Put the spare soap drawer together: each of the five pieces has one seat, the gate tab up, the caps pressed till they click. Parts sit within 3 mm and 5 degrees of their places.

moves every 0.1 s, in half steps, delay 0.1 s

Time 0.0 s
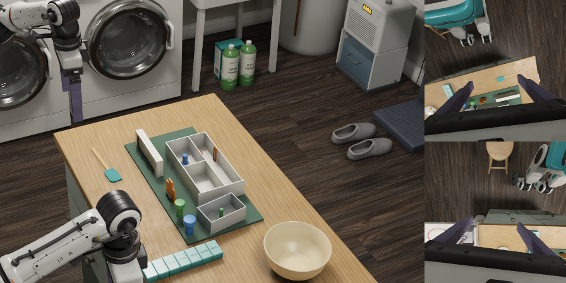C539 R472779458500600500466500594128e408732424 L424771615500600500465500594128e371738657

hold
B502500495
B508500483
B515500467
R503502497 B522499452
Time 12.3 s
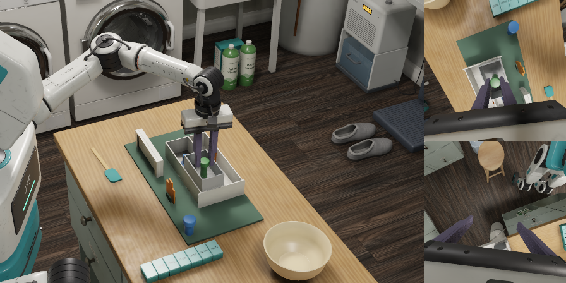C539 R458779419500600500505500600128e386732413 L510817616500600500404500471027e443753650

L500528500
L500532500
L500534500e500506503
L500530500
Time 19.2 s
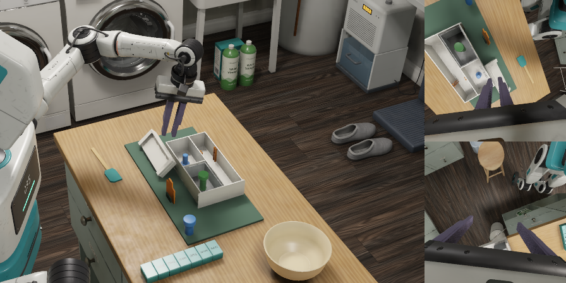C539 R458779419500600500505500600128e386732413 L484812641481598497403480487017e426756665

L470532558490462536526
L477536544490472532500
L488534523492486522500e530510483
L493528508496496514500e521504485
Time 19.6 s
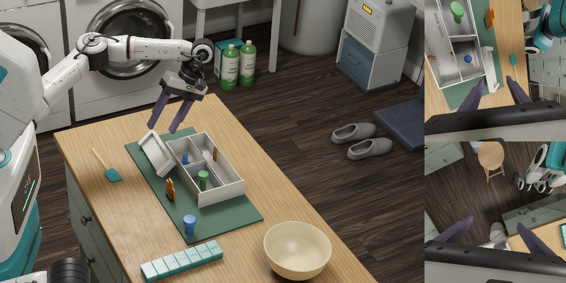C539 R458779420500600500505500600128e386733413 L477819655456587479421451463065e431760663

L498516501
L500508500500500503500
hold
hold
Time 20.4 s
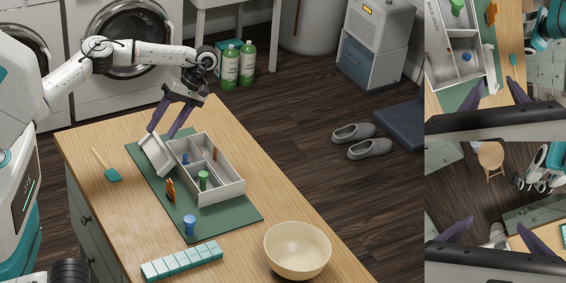C539 R458779419500600500505500600128e386732413 L476823655452585477424447463065e434762661

L487526493
L489522493
L492516493
L495510497
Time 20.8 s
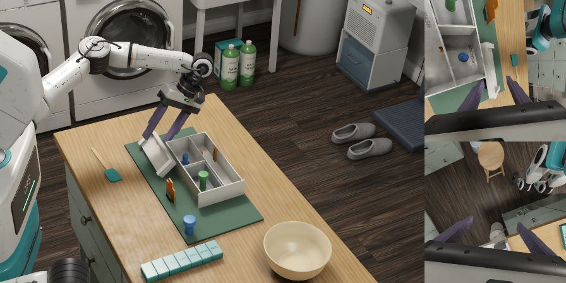C539 R458779419500600500505500600128e386732413 L474829653452585477424447463065e431763663

L497506500
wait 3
L500500500500500500460
L500500500500500500460
L500500500500500500460
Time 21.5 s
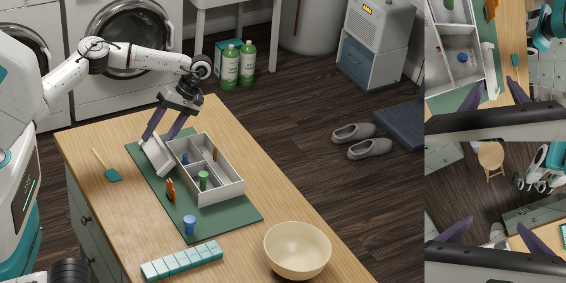C539 R458779419500600500505500600128e386732413 L473830653452585477424447463065e431764664

hold
L500500500500500500460
L500500500500500500476
hold
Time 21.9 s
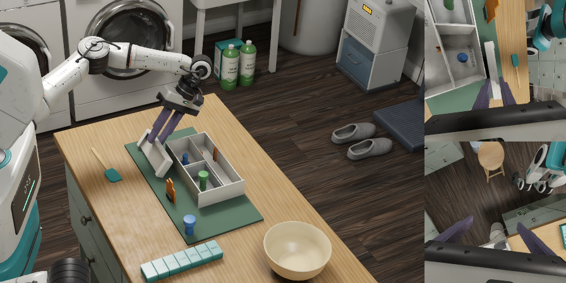C539 R458779419500600500505500600128e386732413 L473830653452585477424447463025e431764664

hold
hold
hold
L497496500502500496500
L496490498504500492500
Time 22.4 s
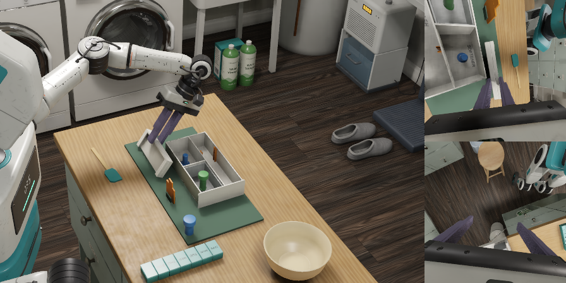C539 R458779419500600500505500600128e386732413 L473830653452585477424447463021e431764664

L493482495506500485500
L491474495511500478500
L489464493513500472500
L492456491515502465500
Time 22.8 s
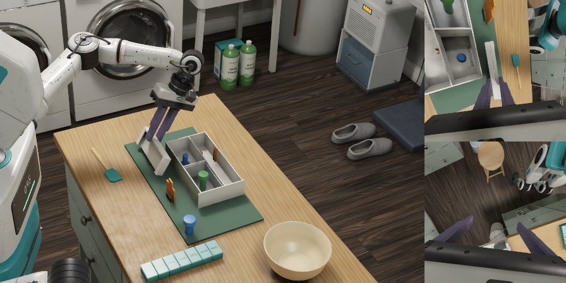C539 R458779419500600500505500600128e386732413 L472826653462591482418458460021e422763669

L498452491517506463500
L509450492514508466500
L515456493511508473500
L512468496508508481500
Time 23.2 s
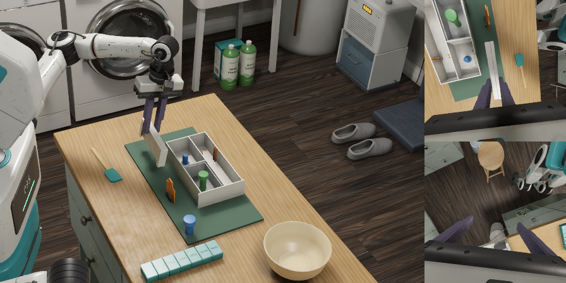C539 R458779419500600500505500600128e386732413 L471816651489599495409488460021e408765674

L507480497506506488500
L504488499502502493500
L503494500500500497500
hold
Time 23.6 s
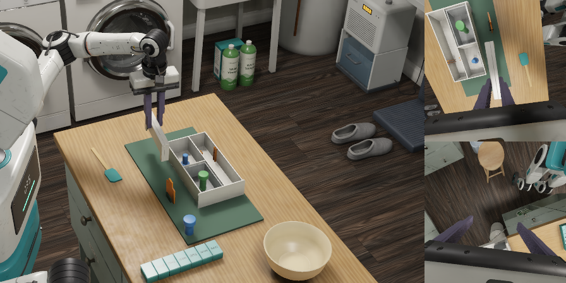C539 R458779419500600500505500600128e386732413 L473811650500600500407500464021e406766674

hold
L516496487500512500500
L536492471500528500500
L560490454502546499500e555454476
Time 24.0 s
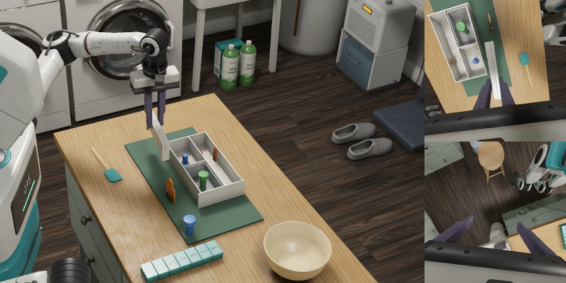C539 R458779420500600500505500600128e386732413 L474811650500600500406500465021e408765674

L579492442500560497500
L591494432500568497500
L599498425500574497500
L603500424500576497500
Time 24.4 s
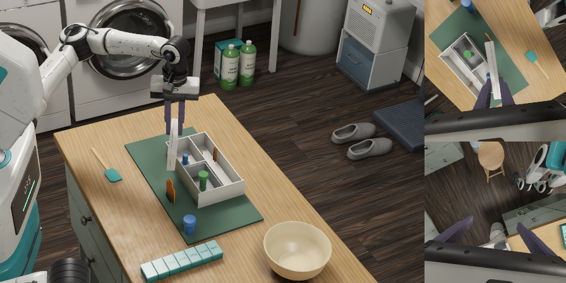C539 R458779419500600500505500600128e386733413 L491809637500600500400500509021e423755666

L602500423497576497500
L602500423497576497500e587486414
L599500425497576497500
L588504434500568497500
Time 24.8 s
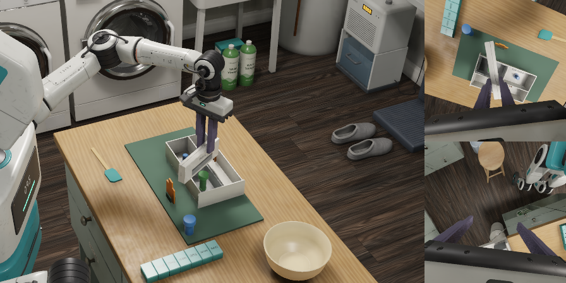C539 R458779420500600500505500600128e386732413 L513809620500600499422501562021e444750649

L571510445500554497500
L545518466500534497500
L520522486500516497500
L507516499
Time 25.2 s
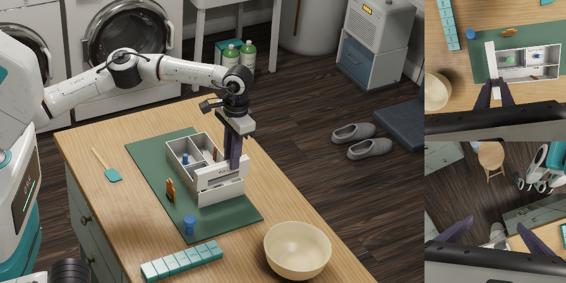C539 R458779419500600500505500600128e386733413 L528811608500600498453502588021e457753631

L501506502
hold
hold
L500500500498500501500
